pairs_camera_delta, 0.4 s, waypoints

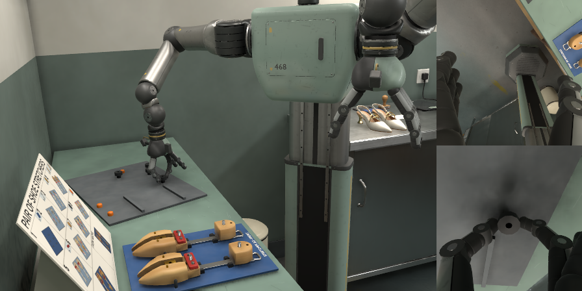R -204 111 1561, 8 94 34, 61 -31 73, 24, tips 0 -22 145, 23 95 136, 0 19 146, -23 95 136. L 296 -22 809, 4 96 29, -89 -9 45, 126, tips 0 76 145, 23 -74 147, 0 -74 147, -23 -74 147. Base. Camera 1429, -4 -96 -29

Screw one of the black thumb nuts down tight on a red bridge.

R: position x=+0 y=-3 z=-1 grip=-15 thumb thumb_x=+0 thumb_y=+12 thumb_z=-4 index index_x=+0 index_y=-11 index_z=+7 middle middle_x=+0 middle_y=-15 middle_z=-6 ring ring_x=+0 ring_y=-9 ring_z=+5 | L: position x=+0 y=+0 z=+0 rotation rx=+0.0 ry=+0.0 rz=+0.1 | base forward=+0 left=+0 turn_left=+0.0
